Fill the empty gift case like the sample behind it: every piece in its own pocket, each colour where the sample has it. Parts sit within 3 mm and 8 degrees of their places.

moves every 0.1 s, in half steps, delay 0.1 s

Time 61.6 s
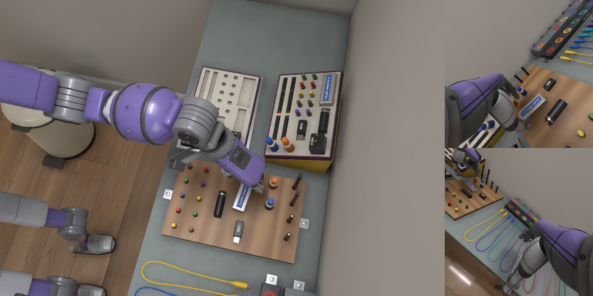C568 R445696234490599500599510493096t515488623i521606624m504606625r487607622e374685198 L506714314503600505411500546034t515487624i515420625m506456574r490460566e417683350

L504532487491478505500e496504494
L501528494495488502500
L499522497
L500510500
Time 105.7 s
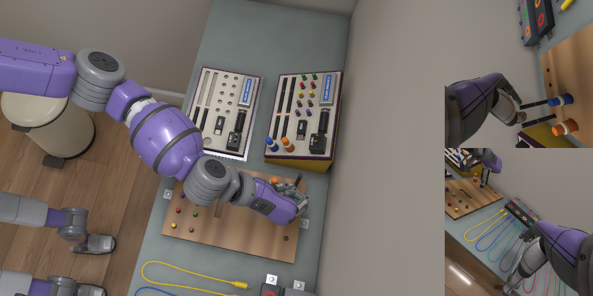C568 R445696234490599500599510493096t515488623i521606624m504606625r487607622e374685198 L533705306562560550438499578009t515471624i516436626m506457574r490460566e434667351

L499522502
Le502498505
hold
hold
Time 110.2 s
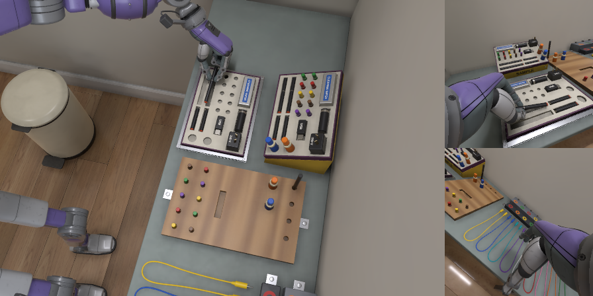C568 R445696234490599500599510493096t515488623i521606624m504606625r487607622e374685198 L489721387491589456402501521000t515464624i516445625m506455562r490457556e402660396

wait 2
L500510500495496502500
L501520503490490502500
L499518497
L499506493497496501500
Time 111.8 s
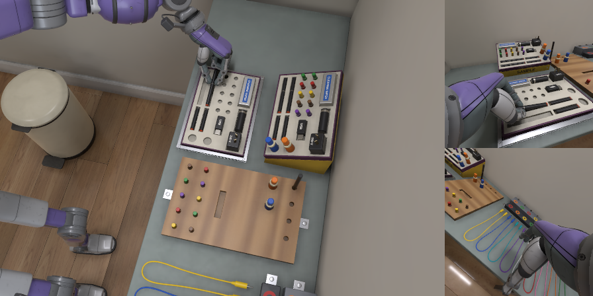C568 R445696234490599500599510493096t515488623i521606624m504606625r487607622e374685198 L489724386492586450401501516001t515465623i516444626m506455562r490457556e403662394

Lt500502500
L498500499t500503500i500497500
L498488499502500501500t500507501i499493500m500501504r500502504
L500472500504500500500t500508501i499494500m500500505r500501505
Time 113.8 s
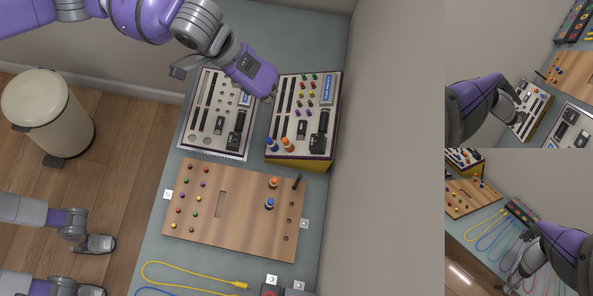C568 R445696234490599500599510493096t515488623i521606624m504606625r487607622e374685198 L513680349516596525416500555009t515470624i516436626m507457575r490459566e423649389

L547514414528518480500
L545522418527518478500
L544534419525518477500
L544542426525518477500
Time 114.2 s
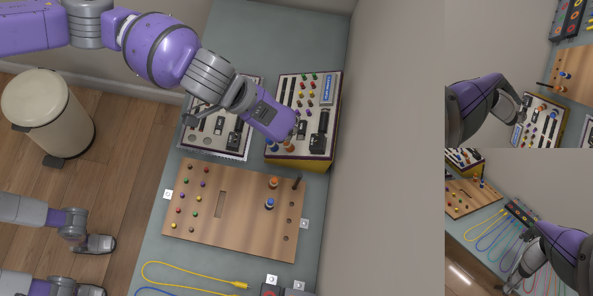C568 R445696234490599500599510493096t515488623i521606624m504606625r487607622e374685198 L524683332533586540424499565009t515470624i516436626m507457575r490459566e433653376

L538558432525518477500
L535570439524518474500
L526580453522516473500
L518586464520516474500e489538463
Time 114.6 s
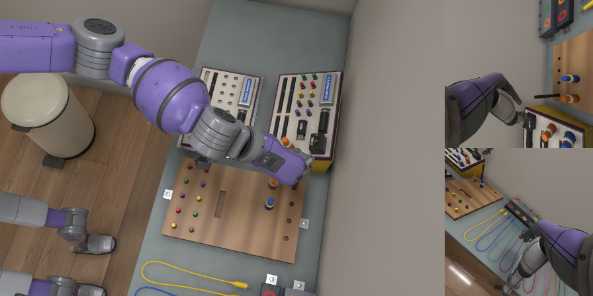C568 R445696234490599500599510493096t515488623i521606624m504606625r487607622e374685198 L532692320549573548431499572009t515470624i516436626m507457575r490459566e436658364

L508584479517514479500
L504574493512510486500
L501556498504506491500
L500540500
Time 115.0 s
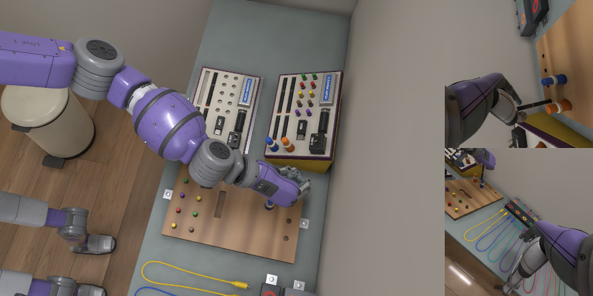C568 R445696234490599500599510493096t515488623i521606624m504606625r487607622e374685198 L535709315564558551438499579009t515470624i516436626m507457575r490459566e434665357

L499520502
hold
L499500502
hold
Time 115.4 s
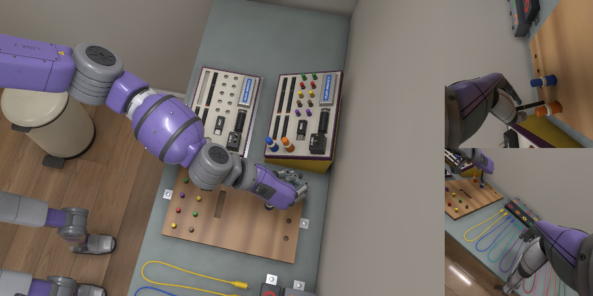C568 R445696234490599500599510493096t515488623i521606624m504606625r487607622e374685198 L535712315565557550439500579009t515470624i516436626m507457575r490459566e433668356

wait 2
Lt500495500i500506500
L502502501
Lt500495500i501506500
Lt500495500i501506500
Lt500496500i501506500
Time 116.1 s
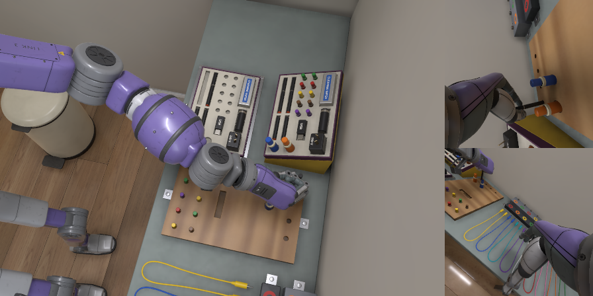C568 R445696234490599500599510493096t515488623i521606624m504606625r487607622e374685198 L536713315565557550439500579002t515466624i516442626m507457575r490459566e433668355

Lt500499500i500504500
Lt500496498i500506497m500500499
L500498500t501491497i502509496m500500497r500500497
L500486500t501487495i502511495
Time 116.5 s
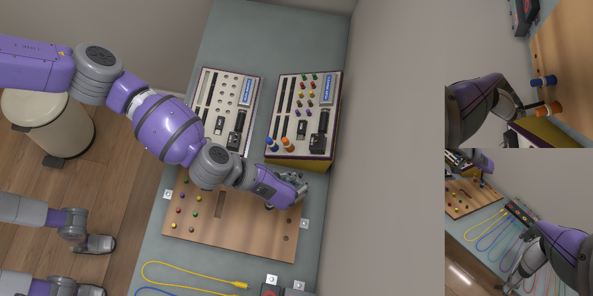C568 R445696234490599500599510493096t515488623i521606624m504606625r487607622e374685198 L536713315565557550439500579000t515465625i516445626m507457575r490459566e433668355

L499470502499500502500t501488496m500500497r500500497
L495452511496496509500t501488496m500500497r500500497
L486444524489490517500m500500497
L474446543482486522500i502512496m500500497r500500497
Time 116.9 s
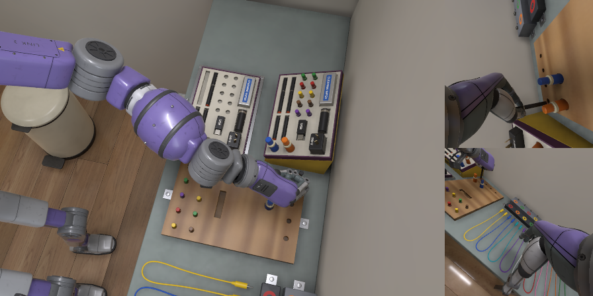C568 R445696234490599500599510493096t515488623i521606624m504606625r487607622e374685198 L535709315564558550439500579000t515464624i516445625m507457571r490459563e434666358

L463456557479484525500
L457466568476482526500m500500497r500499497
L456474572476482526500
L455482573474482525500
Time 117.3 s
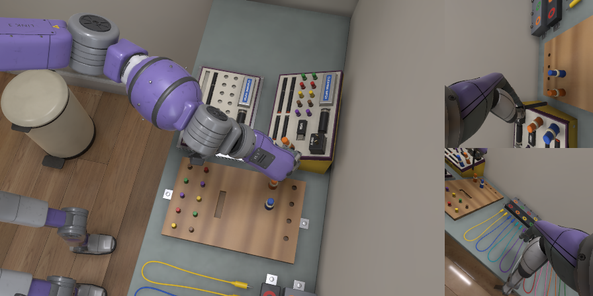C568 R445696234490599501599510493096t515488623i521606624m504606625r487607622e374685198 L528698326547575546430500572000t515464624i516445626m507456568r490459559e432660370

L454488575474482525500m500500497r500499498e469474567
L453492577472482524500
L454494575473482522500
L455500578471482522500m500499498r500499499
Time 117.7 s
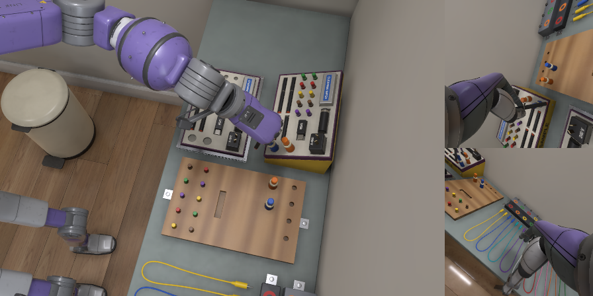C568 R445696234490599501599510493096t515488623i521606624m504606625r487607622e374685198 L517696341528589535422500563000t515464624i516445626m507456564r490458556e425656383

L456504576471482522500
L453508577470482521500
L454510575471482519500
L453514577469482518500
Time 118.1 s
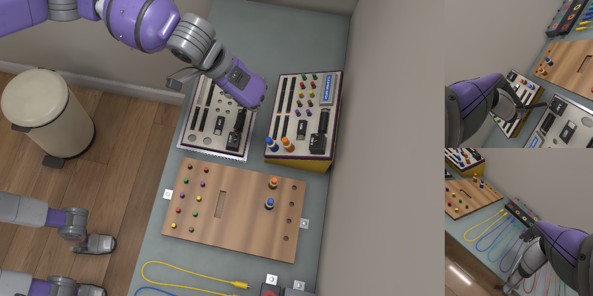C568 R445696234490599501599510493096t515488623i521606624m504606625r487607622e374685198 L507697355511598518415500552000t515464624i516445626m507455563r490457556e415651394

L454516575469482518500
L454522575470482516500
L455528573468482515500
L456534570467484513500
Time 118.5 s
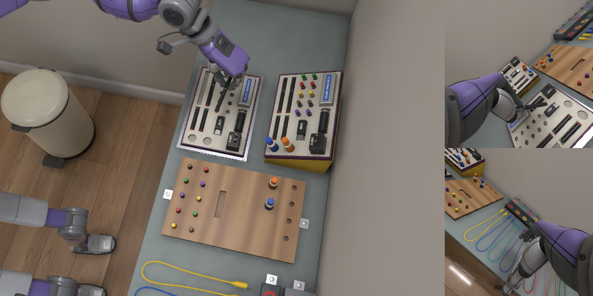C568 R445696234490599501599510493096t515488623i521606624m504606625r487607622e374685198 L496700370498600497409500541000t515464624i516445626m507455563r490457556e405647402

L456540570467482513500
L461550565467482513500
L465560556468482511500
L476564539473486509500
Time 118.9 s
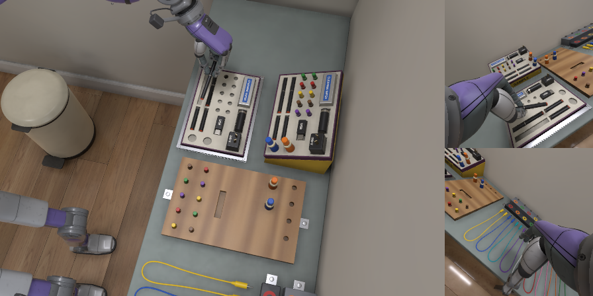C568 R445696234490599501599510493096t515488623i521606624m504606625r487607622e374685198 L487708383492596473404500529000t515464624i516445626m507455563r490457556e397646405

L485560522479490505500
L495542506
L497528501
hold
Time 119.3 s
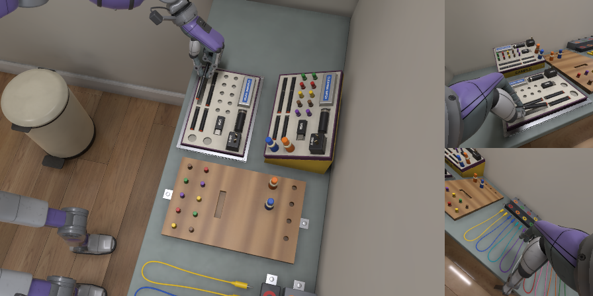C568 R445696234490599500599510493096t515488623i521606624m504606625r487607622e374685198 L483720388490590458402500522000t515464624i516445626m507455563r490457556e397653402

L500504500
hold
hold
hold
L500510500496494500500
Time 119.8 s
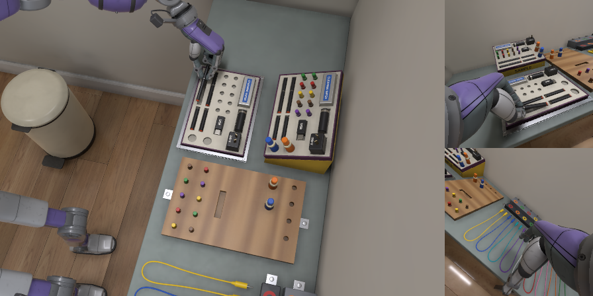C568 R445696234490599500599510493096t515488623i521606624m504606625r487607622e374685198 L483721388491591459402500522000t515464624i516445626m507455563r490457556e397654402

L500518500493488501500
L497518496
L496506494498496499500
hold
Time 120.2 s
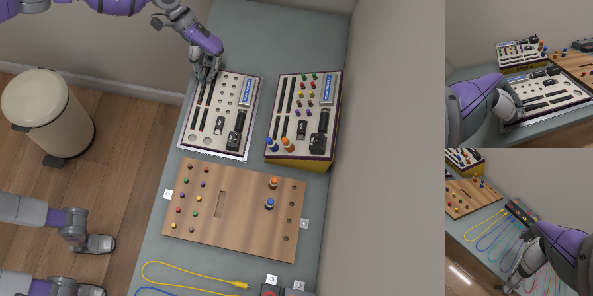C568 R445696234490599500599510493096t515488623i521606624m504606625r487607622e374685198 L483724388493589455401500517000t515464624i516445626m507455563r490457556e396656401

L499500497
hold
hold
hold
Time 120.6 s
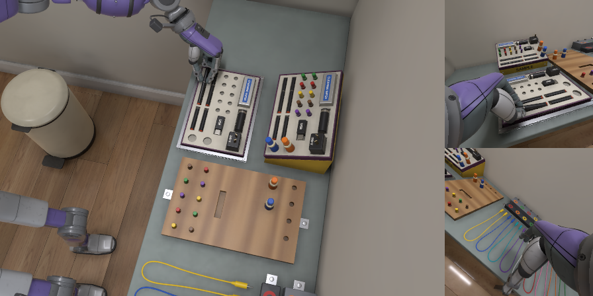C568 R445696234490599500599510493096t515488623i521606624m504606625r487607622e374685198 L483724387493589455401501516000t515464624i516445626m507455563r490457556e396656401

L500500500497500501500t501492498i501509497
L500502500495500502500t501497499i501503499
Lt500501500i500499500
Lt500501500
Lt500502500i499498500
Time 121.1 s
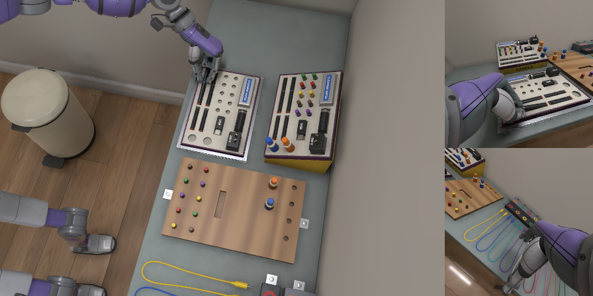C568 R445696234490599500599510493096t515488623i521606624m504606625r487607622e374685198 L483724387492588453401500516000t515464624i516444626m507455563r490457556e396657400

L500498500t500502500i499498500
L500488500503500499500t500505500i499494500m500500502r500501502e496482512
L500476496507500499500r500501505e491472518
L498472468513508497500t501502500m500501507r500503507e488466519
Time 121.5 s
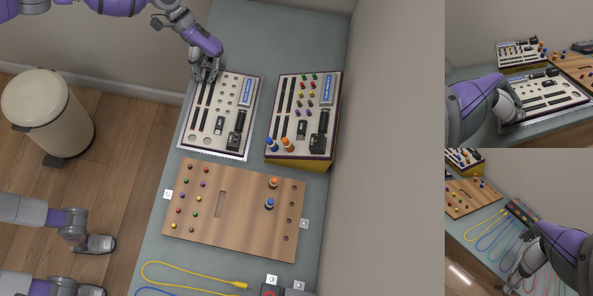C568 R445696234490599500599510493096t515488623i521606624m504606625r487607622e374685198 L483723387493588454401500517004t514467624i516441626m507455563r490457556e396656401

L496476436518516495500m500501504r500502507
L494482412523522494500m499501507r500501505
L494486399529524492500m499500505r500500503
L492490394529526490500m499500505r500500502
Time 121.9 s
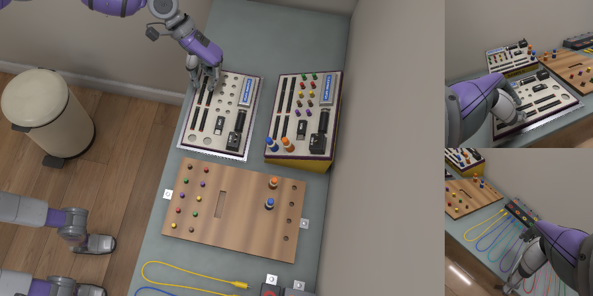C568 R445696234490599500599510493096t515488623i521606624m504606625r487607622e374685198 L483719379492593463403501523008t515469624i515437626m507456568r490460563e395649405

L492494394528526489500m500500502
L492496395526526488500m500500502
L492498394527528486500
L493498396528526485500
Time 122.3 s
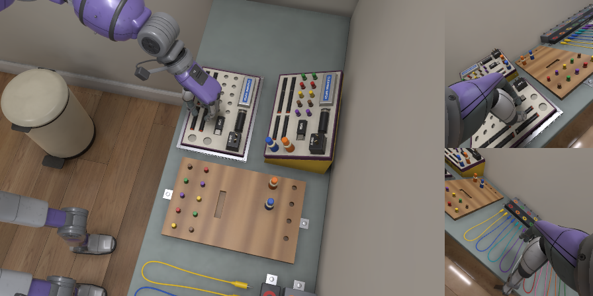C568 R445696234490599500599510493096t515488623i521606624m504606625r487607622e374685198 L482717358493599484409500541008t515469624i515437626m506457573r490460566e398650403

L492500394526526484500
L493502398524526483500
L491504397523528480500
L490504394524528478500
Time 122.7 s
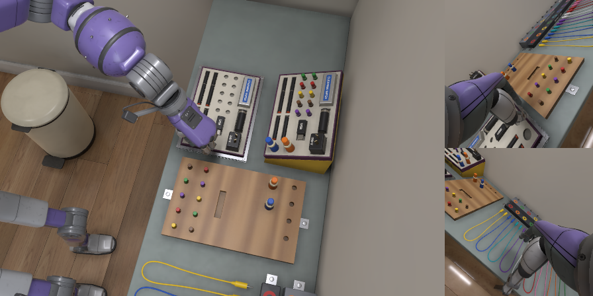C568 R445696234490599500599510493096t515488623i521606624m504606625r487607622e374685198 L481717335504600505419500559008t515469624i515437626m506457574r490460566e404659396

L489506396524526478500
L490508399522526478500
L489512401520526478500
L490516412516522481500
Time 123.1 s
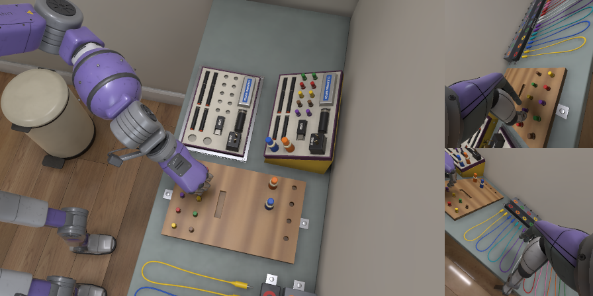C568 R445696234490599500599510493096t515488623i521606624m504606625r487607622e374685198 L479718314521596520432500574008t515469624i515437626m506457574r490460566e410669384

L493520429512516486500
L495526460506508492500
L499528484502504496500
L498520499
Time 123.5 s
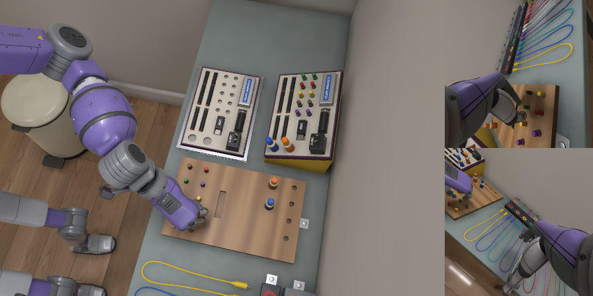C568 R445696234490599500599510493096t515488623i521606624m504606625r487607622e374685198 L479722300534591525441500581008t515469624i515437626m506457574r490460566e412676373

hold
hold
hold
hold
L502502501t500496500i501507499
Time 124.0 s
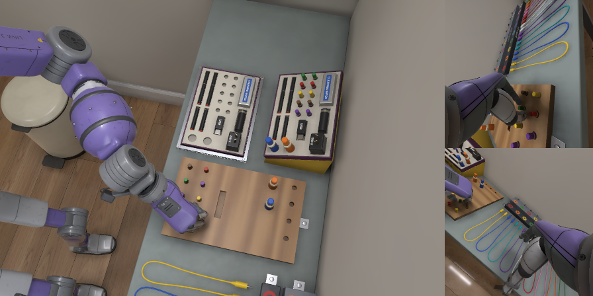C568 R445696234490599500599510493096t515488623i521606624m504606625r487607622e374685198 L478724300534591525442500581008t515469624i515437626m506457574r490460566e412677373

L502506501
Lt500496500i501507500
Lt500496500i501505500
Lt500496500i501505500
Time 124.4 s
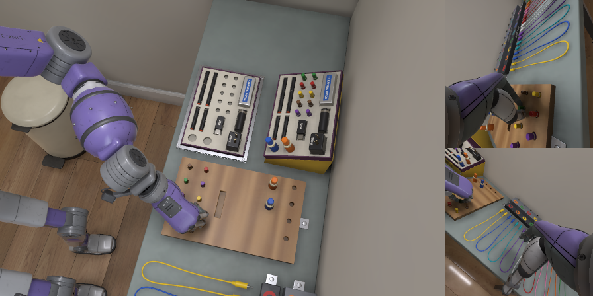C568 R445696234490599500599510493096t515488623i521606624m504606625r487607622e374685198 L479724299534591524442500581001t515466624i516443626m506457574r490460566e412677373

L499500502t500499500i501503499
L497490501t500496498i501507497m500500498r500500499e508494506
L500474504t500494498i501508497m500500497r500500497
L508456524497502501500t500494498i500506498
